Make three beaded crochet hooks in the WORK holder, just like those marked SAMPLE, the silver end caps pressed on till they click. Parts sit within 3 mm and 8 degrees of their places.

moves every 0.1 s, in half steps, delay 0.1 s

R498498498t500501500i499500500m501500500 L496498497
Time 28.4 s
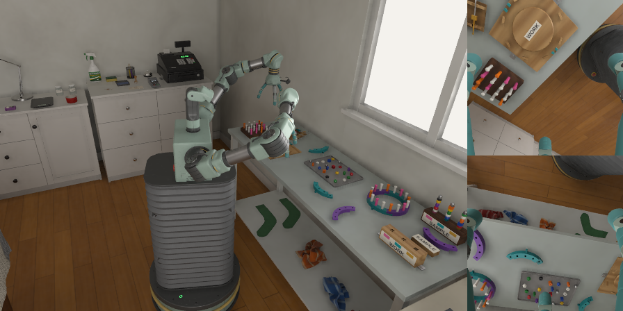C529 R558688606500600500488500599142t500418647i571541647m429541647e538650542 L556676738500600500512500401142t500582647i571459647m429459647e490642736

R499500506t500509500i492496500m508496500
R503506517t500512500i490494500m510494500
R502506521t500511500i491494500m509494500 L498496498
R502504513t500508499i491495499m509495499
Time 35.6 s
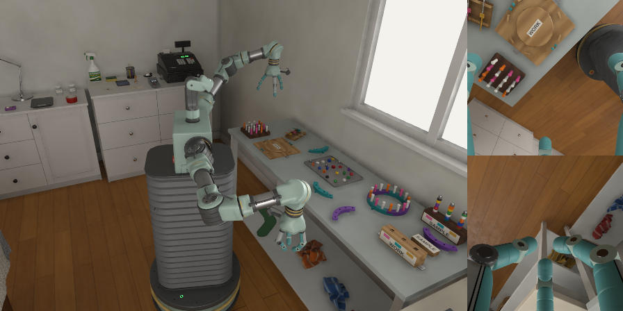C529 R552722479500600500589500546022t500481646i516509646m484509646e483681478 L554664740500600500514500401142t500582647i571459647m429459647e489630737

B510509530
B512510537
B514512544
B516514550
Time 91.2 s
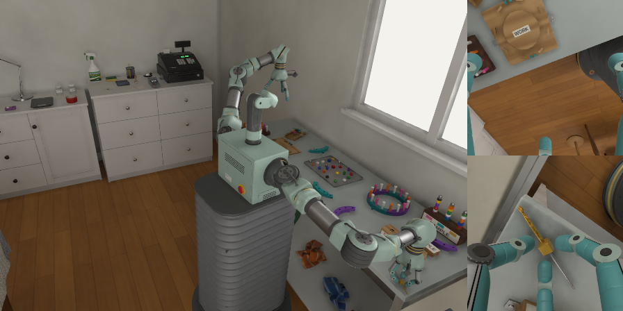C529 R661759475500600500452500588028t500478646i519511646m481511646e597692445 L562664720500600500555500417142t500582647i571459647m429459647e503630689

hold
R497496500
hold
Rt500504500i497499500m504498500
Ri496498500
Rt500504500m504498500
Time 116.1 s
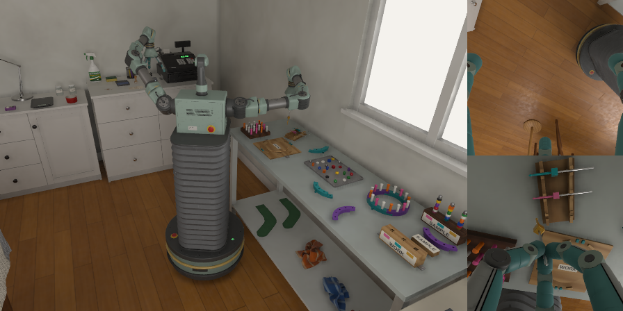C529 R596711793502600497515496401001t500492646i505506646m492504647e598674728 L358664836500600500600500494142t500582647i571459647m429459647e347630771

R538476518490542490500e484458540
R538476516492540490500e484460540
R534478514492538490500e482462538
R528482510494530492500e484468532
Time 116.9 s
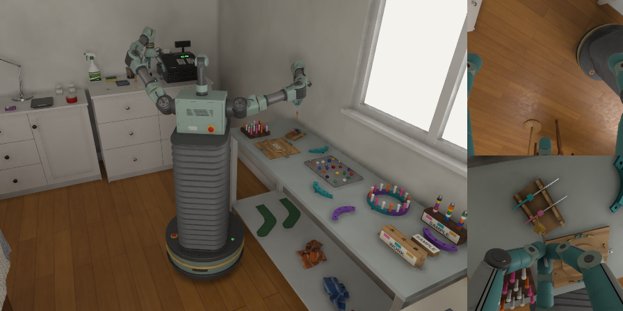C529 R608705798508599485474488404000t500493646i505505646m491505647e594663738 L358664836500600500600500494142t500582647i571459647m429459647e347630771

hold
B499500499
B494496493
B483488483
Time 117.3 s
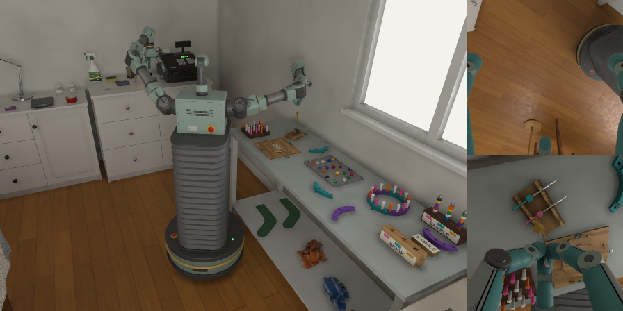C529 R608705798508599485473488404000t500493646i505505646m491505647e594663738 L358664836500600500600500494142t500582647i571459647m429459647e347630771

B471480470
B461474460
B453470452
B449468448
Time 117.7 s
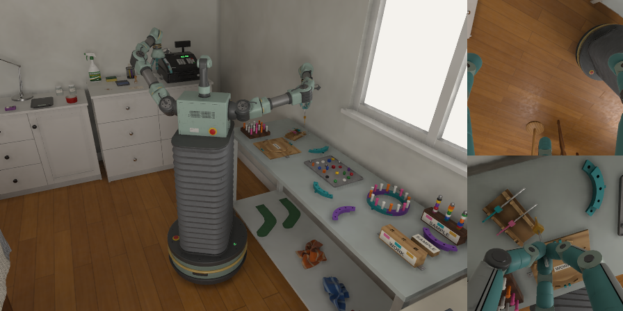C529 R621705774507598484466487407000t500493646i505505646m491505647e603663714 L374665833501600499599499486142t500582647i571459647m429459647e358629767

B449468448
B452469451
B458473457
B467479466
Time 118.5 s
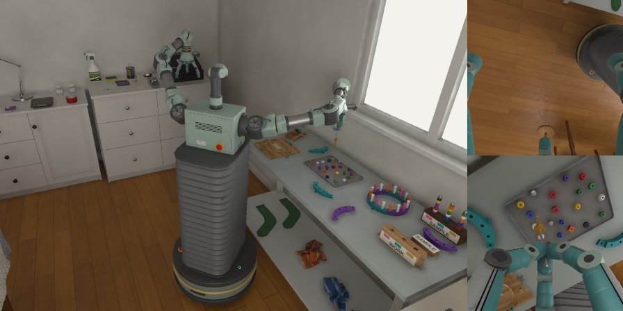C529 R649705699503599484446488417000t500493646i505505646m491505647e617663648 L422663811500600500593500464142t500582647i571459647m429459647e392630754

B481474471
B472464460
B465457452
B461453448
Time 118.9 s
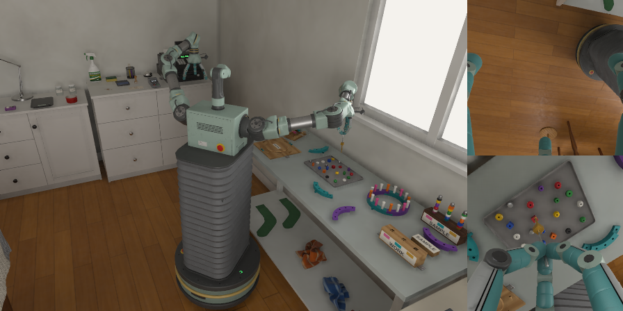C529 R659705671502598482438487422000t500493646i505505646m491505647e624663614 L444665805500600499589499455142t500582647i571459647m429459647e411629745

B461453447
B464456450
B469461455
B476469464
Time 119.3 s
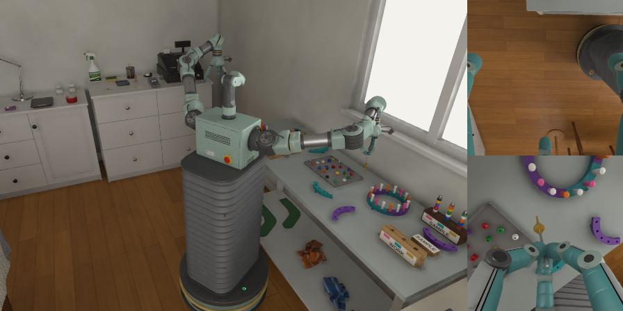C529 R670706623499599483428488432000t500493646i505505646m491505647e627663580 L476663784500600500582500443142t500582647i571459647m429459647e432630735

B484479476
B492490488
B496493493
B495485486
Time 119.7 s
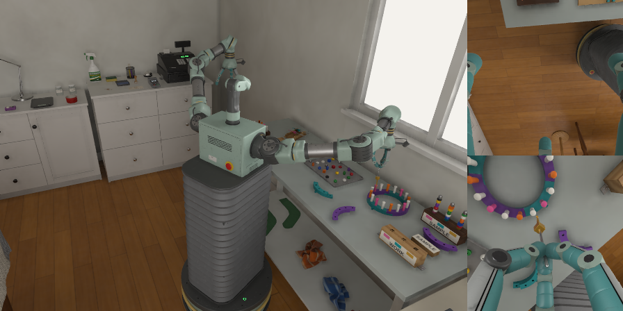C529 R673706597498599484423488438000t500493646i505505646m491505647e627663558 L492663773500600500578500437142t500582647i571459647m429459647e445630728

B490471474
B485459463
B481450456
B479444450
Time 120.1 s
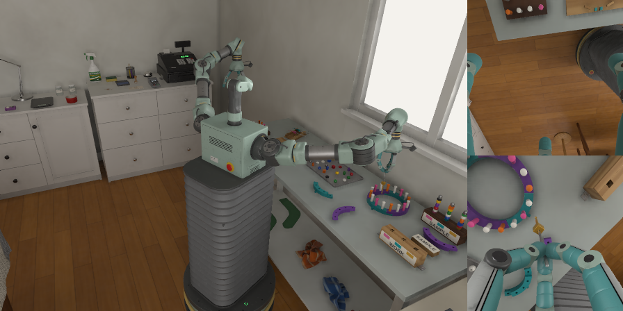C529 R676704578497598482419487443000t500493646i505505646m491505647e628663538 L507666767501600499573499432142t500582647i571459647m429459647e458629721

B478442449
B479445451
B482452455
B485460462
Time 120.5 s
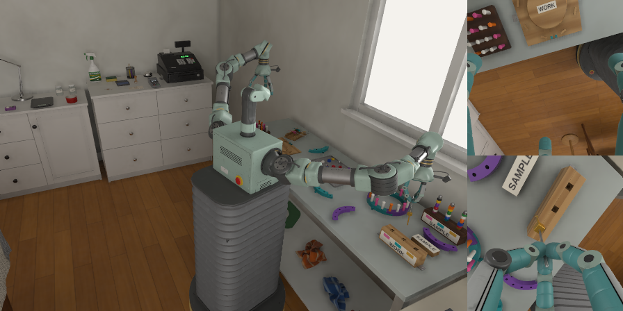C529 R682706525494599484411488456000t500493646i505505646m491505647e628663496 L544663736500600500562500422142t500582647i571459647m429459647e487630702

B489470473
B494483485
hold
hold
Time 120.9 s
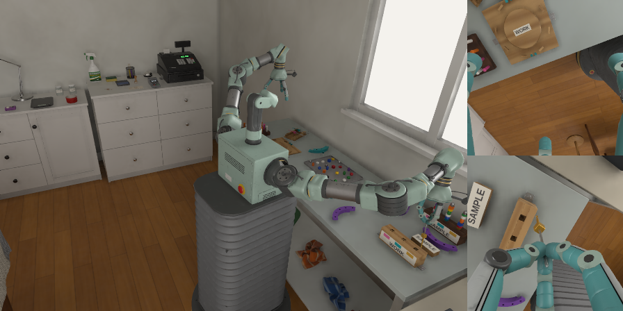C529 R681706496493599485408488464000t500493646i505505646m491505647e625663473 L562663719500600500555500417142t500582647i571459647m429459647e502630690

hold
hold
hold
hold
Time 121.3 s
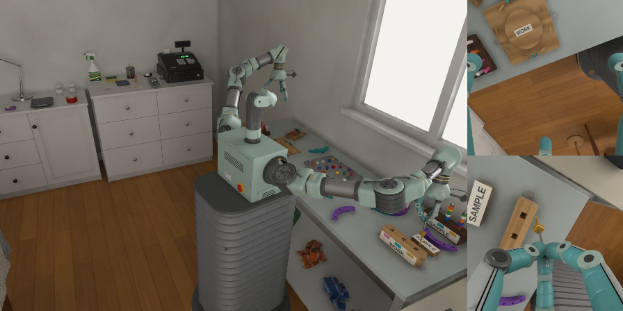C529 R680705499493598484408488464000t500493646i505505646m491505647e625663473 L561665722500600499555499417142t500582647i571459647m429459647e502630690

hold
hold
hold
hold
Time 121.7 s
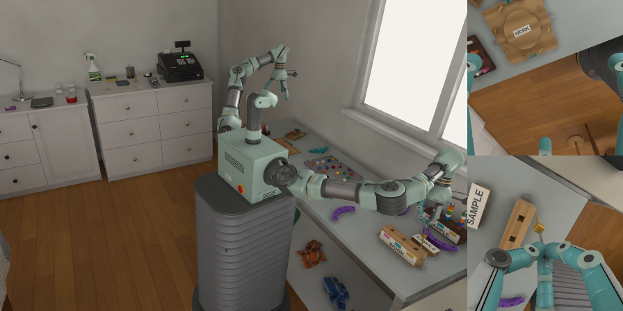C529 R681706497493599485408488464000t500493646i505505646m491505647e625663473 L562664720500600500555500417142t500582647i571459647m429459647e502630690

hold
hold
R500504503502494501500
R503510510503488502500
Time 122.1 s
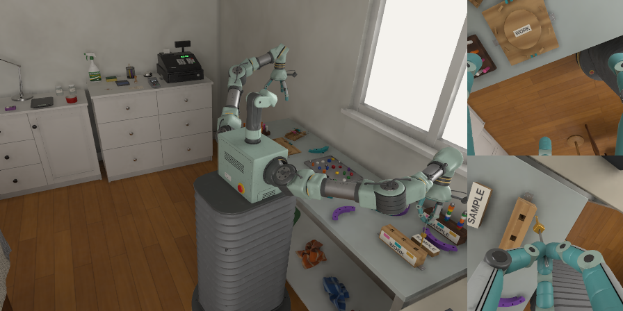C529 R681705498493599484408488464000t500493646i505505646m491505647e625663473 L561664721500600500555500417142t500582647i571459647m429459647e502630690

R509520519505478504500
R511526523506472505500
R512528524506470505500
R511526523505472504500
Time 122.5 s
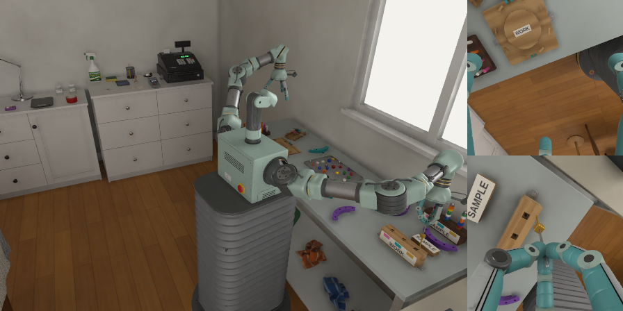C529 R682709500492599486413487453000t500493646i505505646m491505647e626664475 L561664721500600500555500417142t500582647i571459647m429459647e502630690

R508518516505480504500
R504512511503486502500
hold
R498500503501496498500
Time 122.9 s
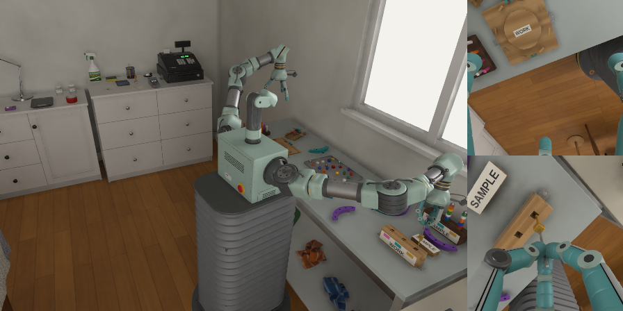C529 R684713503491599488420486441000t500493646i505505646m491505647e628666477 L561664721500600500555500417142t500582647i571459647m429459647e502630690

hold
hold
hold
R497510500500502503500
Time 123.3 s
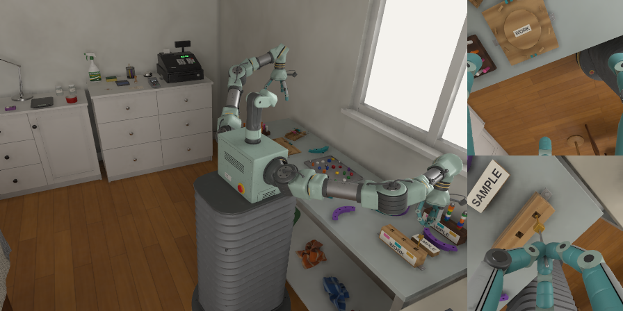C529 R685714504492599488421487440000t500493646i505505646m491505647e628666477 L561664721500600500555500417142t500582647i571459647m429459647e502630690

R497522500499504504500
R497528500500504503500
R497526500
R496516499
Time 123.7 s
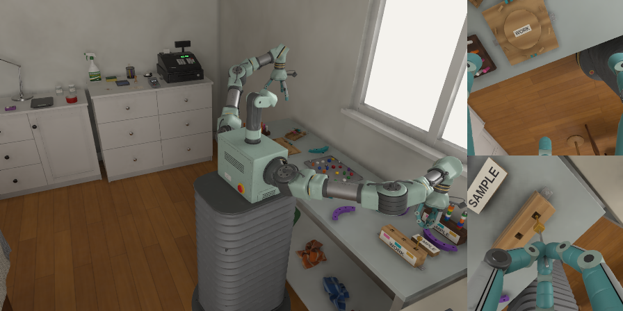C529 R684717504490599488420485441000t500493646i505505646m491505647e629667477 L561664721500600500555500417142t500582647i571459647m429459647e502630690

hold
hold
hold
R498506499
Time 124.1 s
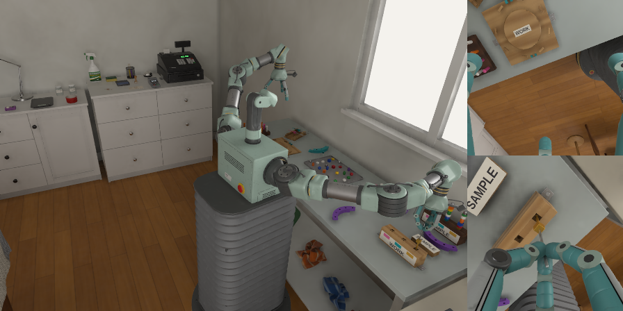C529 R684719504490599489420486441000t500493646i505505646m491505647e628669476 L561664721500600500555500417142t500582647i571459647m429459647e502630690

R498518499500498503500
R498528499
R497532500
R497528500500498500500
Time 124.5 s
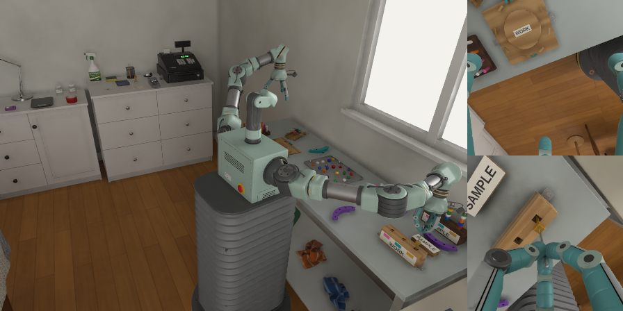C529 R685723504489599489421485441000t500493646i505505646m491505647e629671477 L561664721500600500555500417142t500582647i571459647m429459647e502630690

R497520500
R497510500500498500500
hold
hold
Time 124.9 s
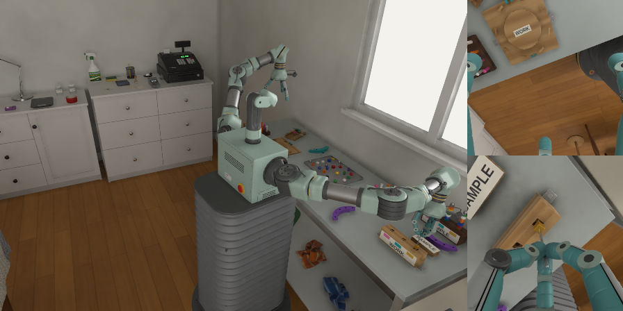C529 R684727504489599489421484440000t500493646i505505646m491505647e629672476 L561664721500600500555500417142t500582647i571459647m429459647e502630690

hold
R498504499501502498500
R498510499501506498500
R498516499
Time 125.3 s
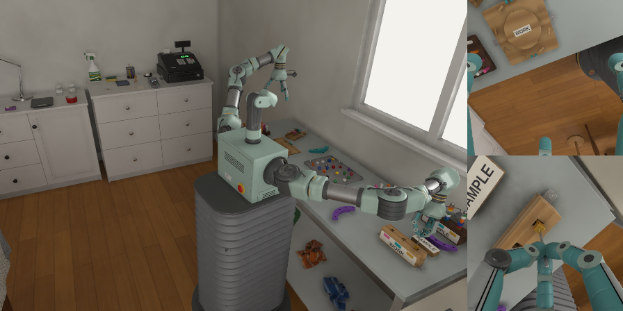C529 R685727504489599489421485440000t500493646i505505646m491505647e629672476 L561664721500600500555500417142t500582647i571459647m429459647e502630690

R497514500
R497508500
hold
Rt500501500i501498499
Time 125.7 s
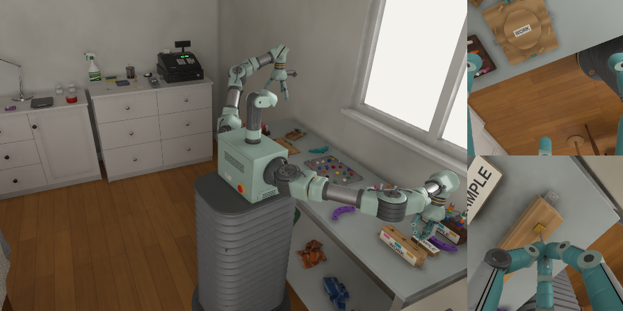C529 R685730504489599489420485442000t500494646i505505646m491505647e629674476 L561664721500600500555500417142t500582647i571459647m429459647e502630690

Ri501496499
Rt500500501i501495499
Rt500501500i500497499m503497499
Ri499501500m501500500
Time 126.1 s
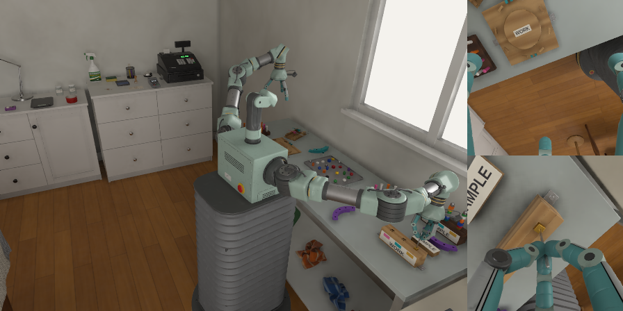C529 R685730504489599489420485442001t500492647i507502646m491504647e629674476 L561664721500600500555500417142t500582647i571459647m429459647e502630690

Rt500500499i499503500m499501500
Rt500498499i500504500m498502500
Rt500496500i502503500m497502500
Rt500495500i504503500m496503500
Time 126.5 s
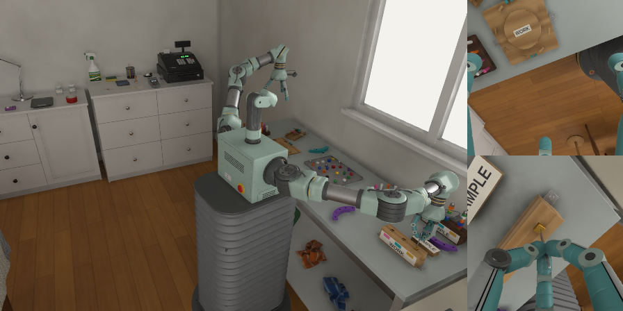C529 R685730504489599489420485442003t500492646i508504646m490505647e629674476 L561664721500600500555500417142t500582647i571459647m429459647e502630690

Rt500491500i508504500m494504499
hold
Ri505503501
R497494500
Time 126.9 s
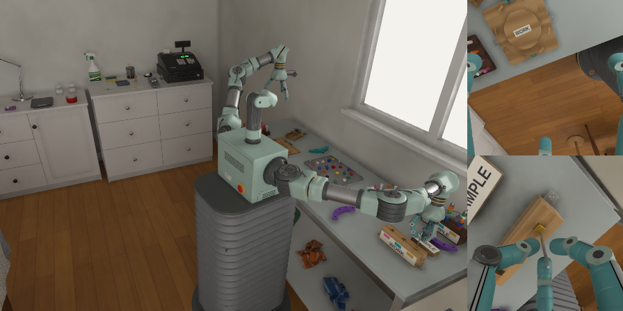C529 R685730504489599489420485442017t500483646i514508646m485508646e629674476 L561664721500600500555500417142t500582647i571459647m429459647e502630690

R497482500
R497462500t500499500
R493436500
R485420496
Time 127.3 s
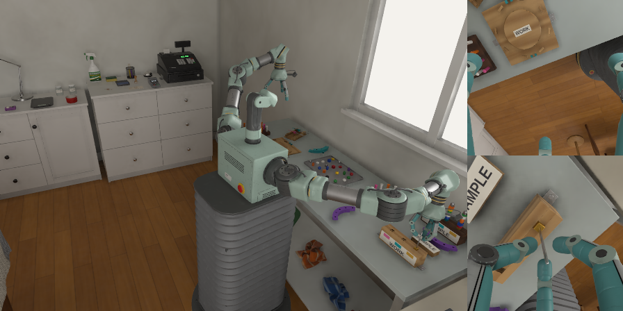C529 R685728504489599489420485442022t500481646i516509647m483509646e629673476 L561664721500600500555500417142t500582647i571459647m429459647e502630690

R469440492503490492500
R452478487506478485500
R439518482508468479500
R431538479509466477500
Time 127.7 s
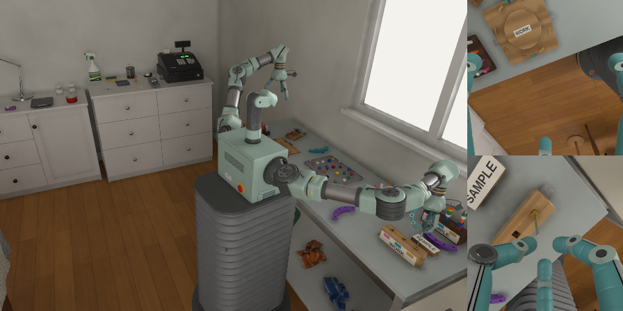C529 R681718503494599491423489437022t500481646i516509647m483509646e625670471 L561664721500600500555500417142t500582647i571459647m429459647e502630690

R431546482508468479500
R435544484509472482500
R450534487506478485500
R464522491506484489500
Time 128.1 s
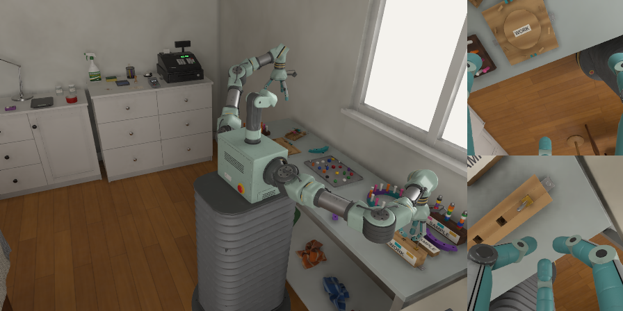C529 R668727499510599496437503422022t500481646i516509647m483509646e609681454 L561664720500600500555500417142t500582647i571459647m429459647e503630690

R481510496
R491504498501496498500
hold
R497498500
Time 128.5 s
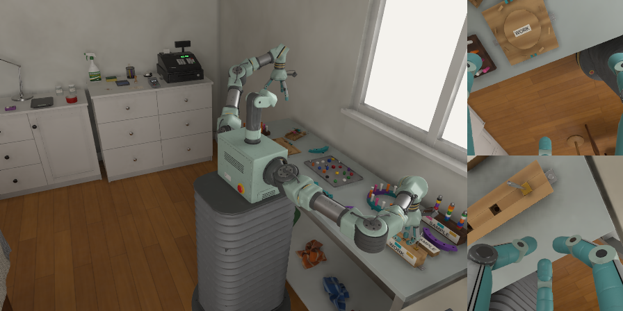C529 R666729499514599499442507419022t500481646i516509647m483509646e607683452 L561664721500600500555500417142t500582647i571459647m429459647e503630690

hold
B500501501
B502507507
B506519517
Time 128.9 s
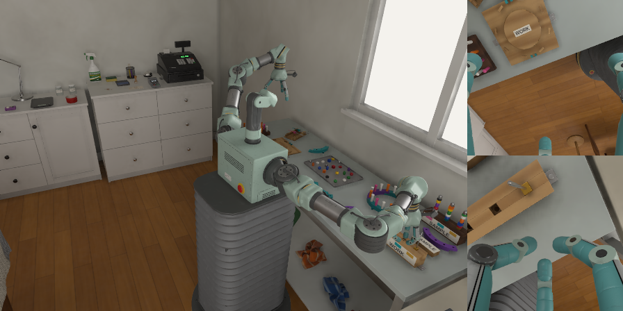C529 R665730499514599499442507419022t500481646i516509647m483509646e607683452 L561664721500600500555500417142t500582647i571459647m429459647e502630690

B511533530
B514545540
B516553548
B517558552
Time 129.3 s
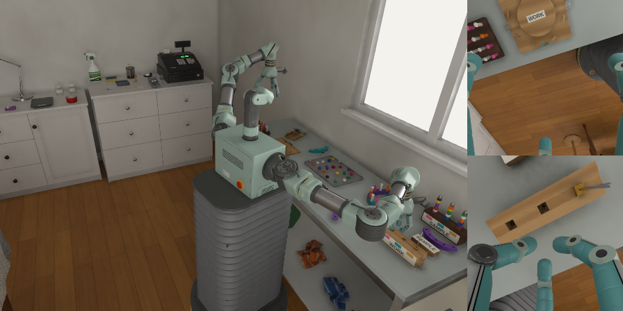C529 R667730523513599500449507414022t500481646i516509647m483509646e612683473 L545664736500600500562500421142t500582647i571459647m429459647e489630702

B517558553
B515555549
B513548543
B511538535
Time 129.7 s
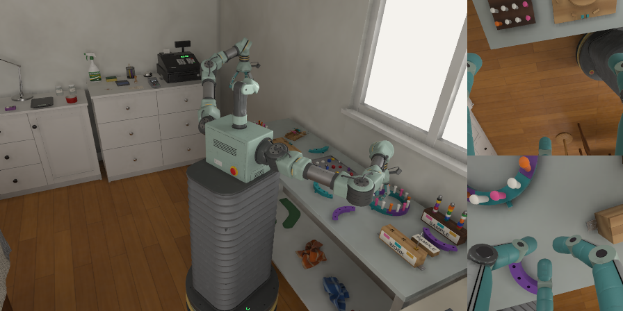C529 R662729578514599502464507407022t500481646i516509647m483509646e616683521 L505664767500600499574499433142t500582647i571459647m429459647e453630723

B508526524
B504512512
B504507508
B510513514
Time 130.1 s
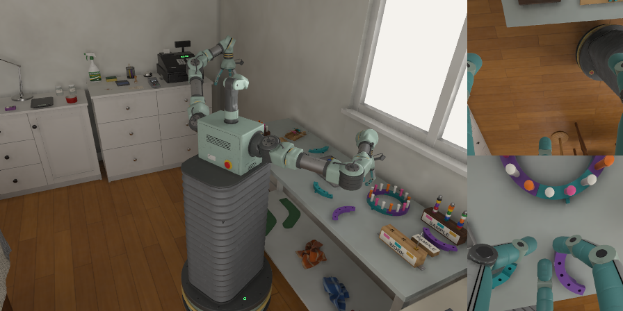C529 R657729596514599502470506405022t500481646i516509647m483509646e616683532 L490665776501600499578499438142t500582647i571459647m429459647e444629727

B518525526
B525536538
B530546546
B534551551
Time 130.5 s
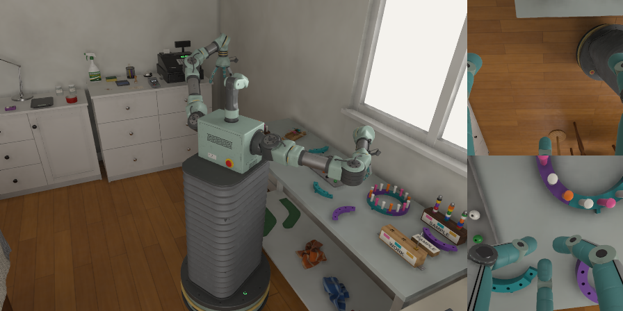C529 R657730616513599505476508403022t500481646i516509647m483509646e619683553 L477663783499600501582501443142t500582647i571459647m429459647e433630735

B534552552
B532549550
B528543544
B523534536
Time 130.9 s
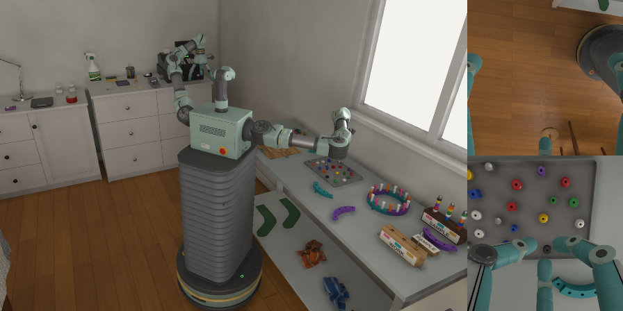C529 R642729673512599506493506400022t500481646i516509647m483509646e616683606 L436665808500600499591499458142t500582647i571459647m429459647e400629751

B516524526
B509513514
B506506507
B512508512
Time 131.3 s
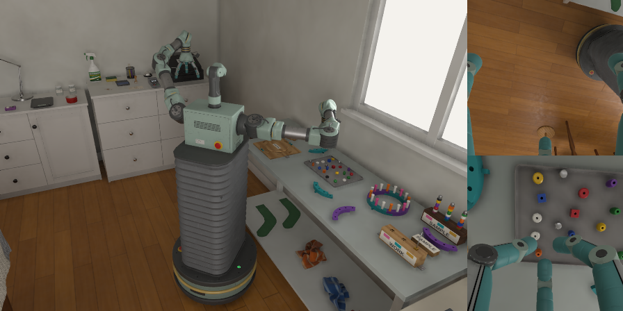C529 R634729694512599506500507400022t500481646i516509647m483509646e614683621 L420665814501600499593499464142t500582647i571459647m429459647e390629754

B523516524
B533524536
B541531544
B547536550
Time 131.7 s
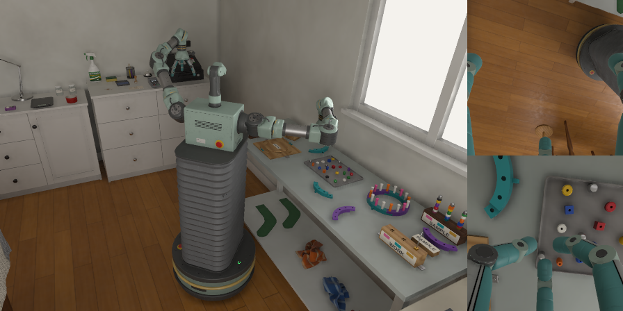C529 R631730711511599509506508400022t500481646i516509647m483509646e614683640 L410662817500600501595501470142t500582647i571459647m429459647e383630759

B549538552
B547537551
B542533546
B535527539
